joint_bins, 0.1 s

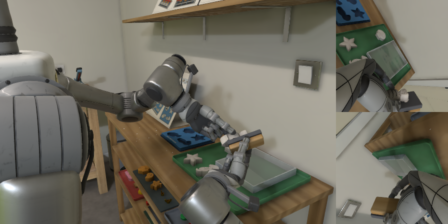R joints -9 7 4 128 -127 38 -30, 537 -174 189, 76 27 59, 50 34 -80, 19, tips 15 27 133, 20 76 136, 7 49 68, -11 46 61. L joints 58 23 -43 120 -144 94 -18, 534 -122 208, 33 -87 -36, -56 -49 67, 15, tips 15 -28 134, 16 -72 135, 7 -48 68, -11 -47 60. Torso joints 733. Base. Camera 55 -554 480, 51 80 -31, 83 -55 -4

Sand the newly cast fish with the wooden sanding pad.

128 128 128 128 128 128 128 11 128 127 128 128 128 128 128 128 128 128 128 128 132 126 129 118 129 124 124 1 128 128 128 128 128 128 128 128 128 128 128 128 128 128 128 128
